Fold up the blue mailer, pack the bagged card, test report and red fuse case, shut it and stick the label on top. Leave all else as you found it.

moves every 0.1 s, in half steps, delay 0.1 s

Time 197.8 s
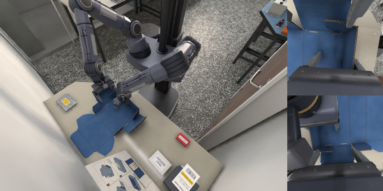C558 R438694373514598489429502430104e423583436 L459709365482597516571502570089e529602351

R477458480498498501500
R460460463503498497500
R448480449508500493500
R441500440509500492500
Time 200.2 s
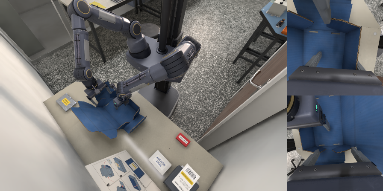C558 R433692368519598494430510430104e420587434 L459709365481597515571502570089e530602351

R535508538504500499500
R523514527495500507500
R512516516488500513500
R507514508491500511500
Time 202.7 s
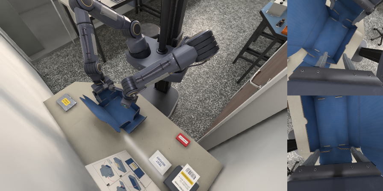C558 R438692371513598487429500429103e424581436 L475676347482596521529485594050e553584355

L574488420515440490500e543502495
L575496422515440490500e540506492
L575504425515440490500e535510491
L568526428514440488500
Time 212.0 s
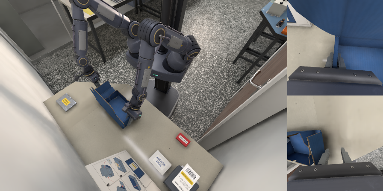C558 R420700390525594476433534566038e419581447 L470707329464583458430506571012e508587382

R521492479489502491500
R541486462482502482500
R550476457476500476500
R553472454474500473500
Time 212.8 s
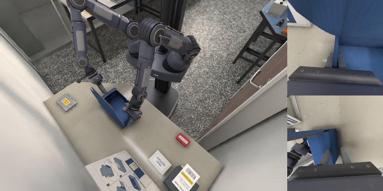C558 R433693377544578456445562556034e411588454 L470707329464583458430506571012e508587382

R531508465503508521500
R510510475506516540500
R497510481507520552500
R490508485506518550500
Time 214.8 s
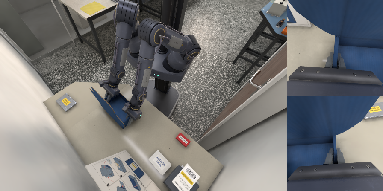C558 R433702366456581462430495571011e481582407 L470707328464583457429506571012e507587382

R497516503504502502494e508516488
R498514501504502502495e509514489
R498514501504502502495e518516487
R498514501504502502495e522518486
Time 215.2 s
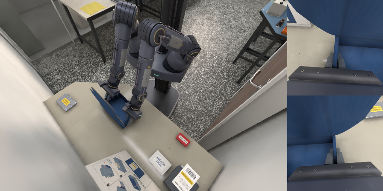C558 R433702366456581462429495571009e480582407 L470707328464583457429506571012e507587382

R497514503505502503500e525518486
Re525518486
hold
R497514503505502503507
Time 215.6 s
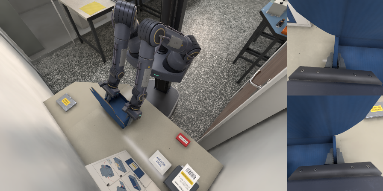C558 R433702366457581461429496570009e479582407 L470707328464583457429506571012e507587382

R497518503
R498524501
R498532501
R500532503506502500507
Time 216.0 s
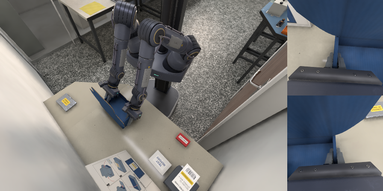C558 R433703366456581461429495571010e480582407 L470707328464583457429506571012e507587382

R500532503
R501528504
R500528503504500502507
R500532503
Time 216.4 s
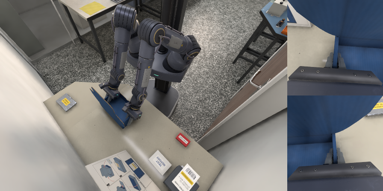C558 R433706366457582463430495571011e479585404 L470707328464583457429506571012e507587382

R500534503
R498536501
R498534501500500506507
R498532501500498506514 L500512500496500501514
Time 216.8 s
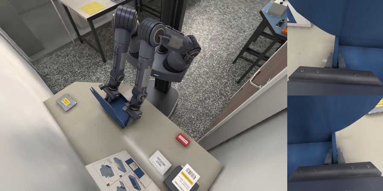C558 R433707366457583464430495571012e479586404 L470707328464583457429506571012e507588382

R498524501
R497514500
R497508500
hold
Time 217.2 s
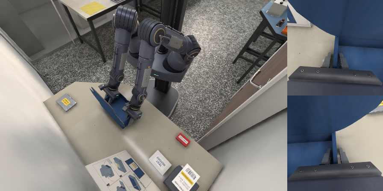C558 R433708366458584466430494571026e480586404 L470707328464583457430506571026e507587382

hold
hold
hold
hold
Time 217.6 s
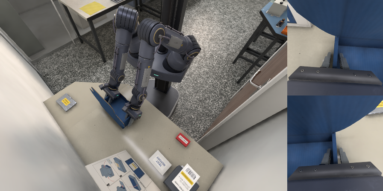C558 R433707366456583465430493571026e480586404 L470707328464583457430506571026e507587382

R501496502 L500496503
R503478503 L501478504496502501500
R508450506496500501500 L506450510497502503500
R517428514494500500500 L513426515500500506500
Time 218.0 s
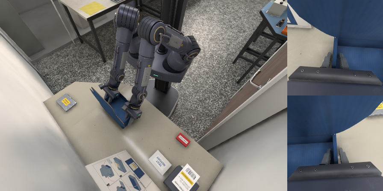C558 R433704366456582464430493571026e482584405 L470705329463582457430507571026e508586383

R523414520496502498500 L521412521
R521416527499498496540 L526416518503502500540
R496440538511486488540 L536440480497518481540
R468464554521474479540 L543460437491534462540
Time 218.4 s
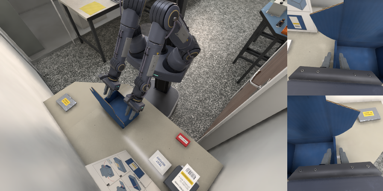C558 R437688371459583462428496570026e490573418 L474688332462582458431505572026e520573388

R450488577529466472540 L549476410489544454540
R447500588531460471540 L555480408492548451540
R433506563530454480540 L563486411499550453540
R413506522525448489540e404520498 L566492417505552456534
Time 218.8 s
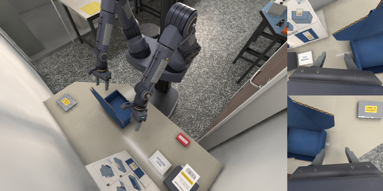C558 R427685385483595473413499549072e467563432 L485683315478590462462528588067e534572376

R397508491523438496530e411538476 L570496416509556458500
R393508474520430499500e416548467 L571502420511558461500
R395510469518428500500 L568506426517558467500
R396508468517428501500 L568508426519562470500
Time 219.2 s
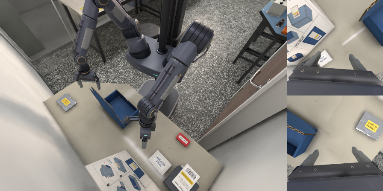C558 R406687383497599484400498505110e448569430 L499682297492596475508526596094e547579361

R396508468515428503500 L566516427520564477500
R393506468515428503500 L567526424523566483500
R393506465513432502500 L564534427522568489500
R393506465510434502500 L558534432522564495500
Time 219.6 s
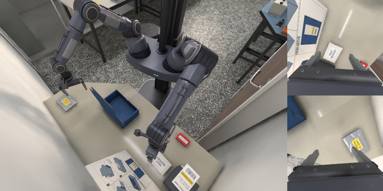C558 R384689377502600496410500456110e433583423 L512686282499600492552507585094e553594348

R393506465505440503500 L537520457511542498500
R398504467502448506500
R434502478500468506500
R474498491 L500496503500500500500
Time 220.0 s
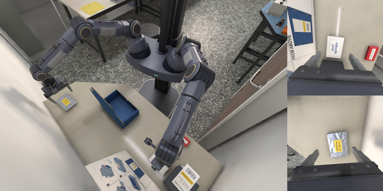C558 R363690370501600501435501424110e420603418 L518690274500600500572500570094e554608341

R497496497498498501500
L501500502
hold
R501498502
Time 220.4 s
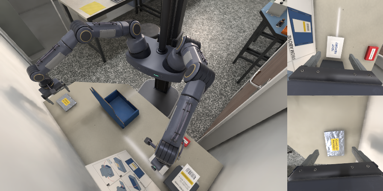C558 R362690369500600500437501423110e418607418 L518690274500600501572500570094e554609341

hold
hold
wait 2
R498534504500502500500 L500534503500504500500
R497568505 L498570504500506500500
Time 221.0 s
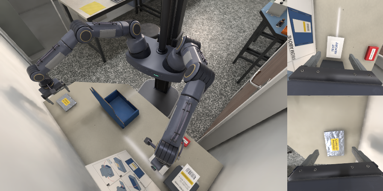C558 R362690369500600500437500423110e418607418 L518690274500600500572500570094e553609341

R497586505500502500500 L500588503
R500570503498502501477 L501570502498502501476
R503552503 L503552503
R501530502 L501530504
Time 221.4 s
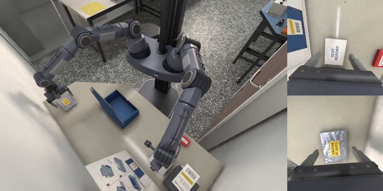C558 R361706369500600500435500424110e416616416 L518707274500600501574500568094e553617338

R501516502 L501516502
R500508503 L501508502
R501502502
hold
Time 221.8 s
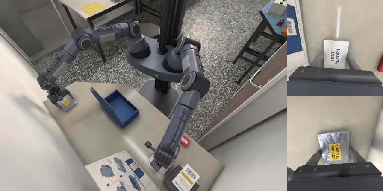C558 R361710369500600500435500424089e415617416 L518710274500600500574500568074e552619338

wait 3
R501498502
R501480502e506494495
R501456502500500500490
R501420502500500500490
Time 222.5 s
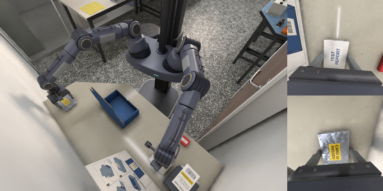C558 R361708370500600500435500424089e417615415 L518710274500600500574500568074e552619338

R507398505500500500490
R529400515500502500500
R558420527
R582456540500502500500
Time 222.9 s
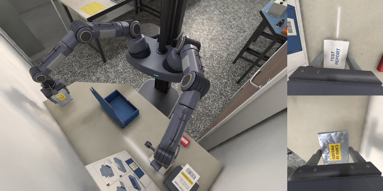C558 R365689371500600500434500424089e422598420 L518710274500600500574500568074e552619338

R594482545500502500500
R601496550
R604498550502502499500e552432527
R603498552e551442525
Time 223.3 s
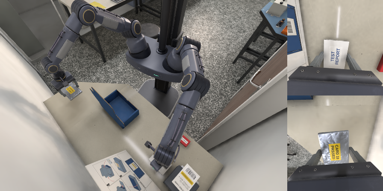C558 R381686379499600499434499425089e429584425 L518710274500600500574500568074e552619338

R604498550502504499500
R603498552
R604498550
R604500545500502500500
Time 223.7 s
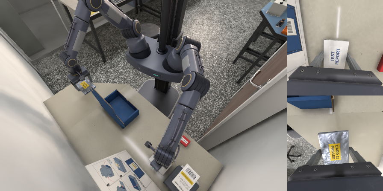C558 R404686390500600500432500426089e442570434 L518710274500600500574500568074e552619338

R605500531
R600500496502502499500
R595500460502502499500
R586502431e549508450
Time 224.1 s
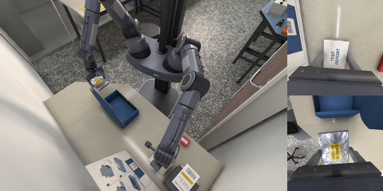C558 R422686394499600500431499427089e449566436 L518710274500600500574500568074e552619338

R578502419500502500500e550516444
R574500415499502498500e547520444
R574500415499502498500e542524448
R572500415e542526448
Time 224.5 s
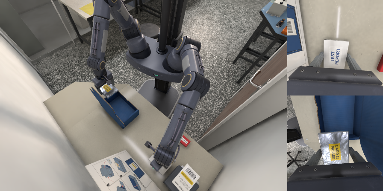C558 R439686379500600501430500428089e459568426 L518710274500600500574500568074e552619338

R570502416500502500500
R573502416
R568502423499502498500
R543500452497502500500
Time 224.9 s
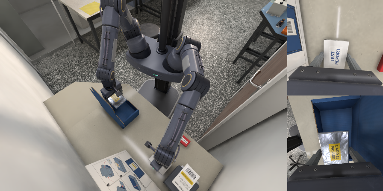C558 R454687361500600501429500429089e468574415 L518710274500600500574500568074e552619338

R517498480
hold
hold
hold
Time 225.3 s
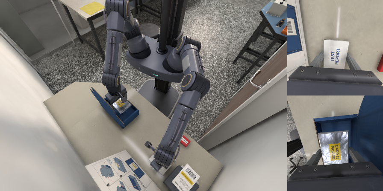C558 R459687354500600500429500430089e471577412 L518710274500600500574500568074e552619338

hold
R498498504
hold
R497498503
hold
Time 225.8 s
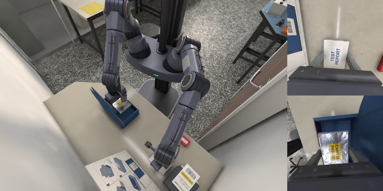C558 R459687354500600500429500430089e471576412 L518710274500600500574500568074e552619338

hold
hold
R495538497500500500507
R491576492
R491590492
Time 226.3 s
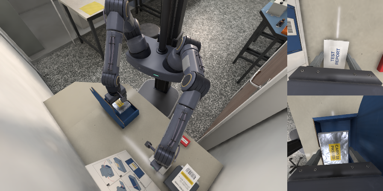C558 R458689354500600500429500430089e471578411 L518710274499600500574500568074e552619338

R496572495 L501498502
R497552500 L501480502
R498538501500498500510 L501456502499500498490
R500522503500498500506 L498422504
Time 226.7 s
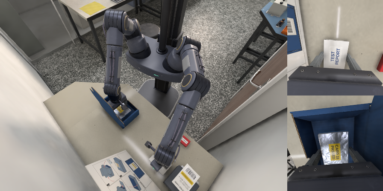C558 R457706352500600500429500430096e468588402 L518708274500600500574500568074e553616338

R500514503e505512490 L497406508
L490402525500498500500
L479420547
R500498503 L468448573
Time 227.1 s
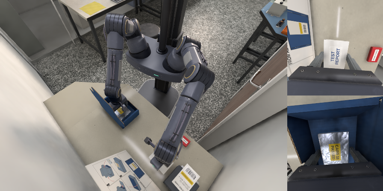C558 R457709353500600500429500429095e469590401 L517692276500600500573500568073e554607341

R500496503 L462478588
R500488503 L457494597
R500472503 L457496597
R501446504 L456498599501498502500
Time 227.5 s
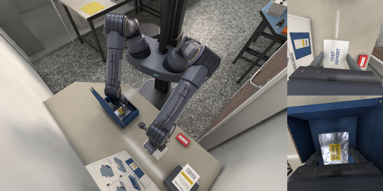C558 R457708353500600500429500429095e469588402 L509686294500600500573500568073e554591350

R502422506 L456498599
R509406511 L457498597e490472525
R508404522 L454498597
R484430546 L449498591
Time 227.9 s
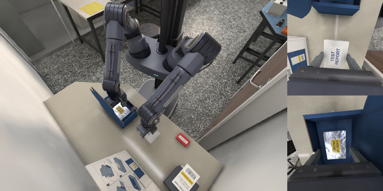C558 R458694353500600500429500429095e470581408 L501686311500600500572500569073e553585354

R451460569 L440498586502498499500
R430478584e462464551 L430500578
R428480585e463466553 L425502572
R431480586e462468557 L422502569
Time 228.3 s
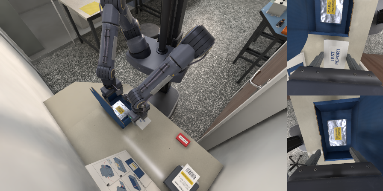C558 R450684365500600500429500429095e466571420 L490686329500600500572499570073e546582359

R433480584e460474558 L421502568
R430480584e463476558 L420502566498498501500
R431480583 L420502566
R431478586 L420502566
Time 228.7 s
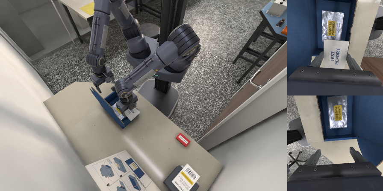C558 R434679385500600500429500429095e456563436 L471687344500600500571500570073e531583364

R437480578 L429502561
R458486552 L453500543
L483498517
L500498500
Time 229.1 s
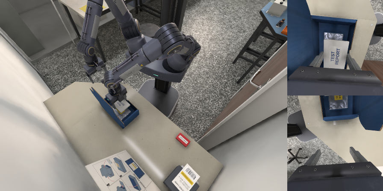C558 R424676397500600500429500429095e452561444 L459687355501600500571500570073e523585367

hold
hold
hold
R504498502
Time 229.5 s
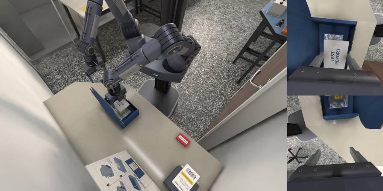C558 R424676397500600500429500429095e452561444 L459687355500600500571500570073e523585367

hold
hold
R503498500
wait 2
L499530498500500500506
L496562495
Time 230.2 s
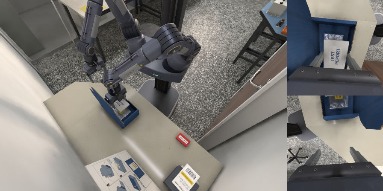C558 R424676397500600500429500429095e452561444 L459688354500600500571500570073e522586367

L497574497
L500558500
L501542502
L501532502500502500511
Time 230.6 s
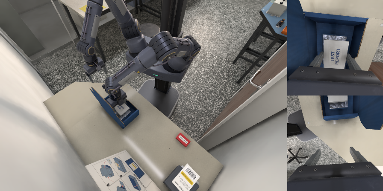C558 R424676397500600500429500429095e452561444 L458700354500600500571500570073e518592365

L501522502
L501514502
hold
L503500500
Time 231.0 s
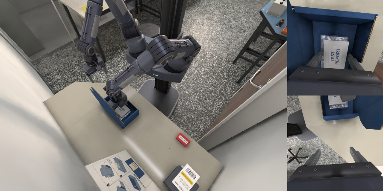C558 R424676397500600500429500429095e452561444 L458705354501600500572499570084e516595364

hold
L503496500
L501486502
L501474502
L501452502
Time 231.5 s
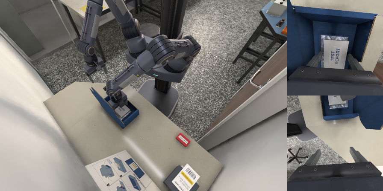C558 R424676397500600500429500429095e452561444 L458704354500600500572500570084e517595364

L501436502
L507422508
L518422508500500500481
L551450488
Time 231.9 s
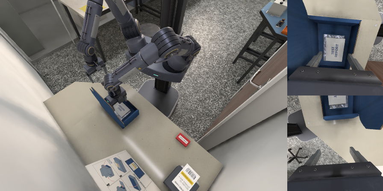C558 R424676397500600500429500429095e452561444 L459689355500600500572500570084e523586367

L582482461
L602502447500498500500
L603504445
L603502448
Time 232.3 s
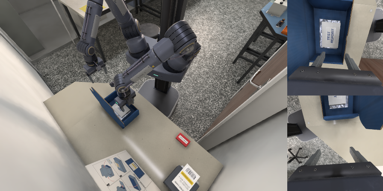C558 R424676397500600500429500429095e452561444 L475687347500600500571500570065e533581364

L605504447
L605502447
L602502447
L602502447500498500500
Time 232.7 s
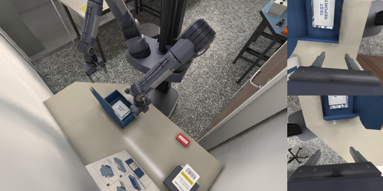C558 R424676397500600500429500429095e452561444 L498688334500600500571500570065e552578361

L602504449
L602504449
L603502445
L603502445
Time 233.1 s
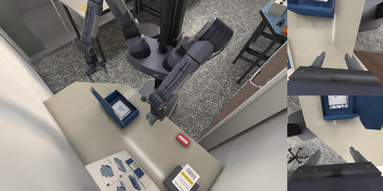C558 R424676397500600500429500429095e452561444 L516689325500600500571500571065e561577360

L603502445
L603502448500498500500
L600502448
L600502448
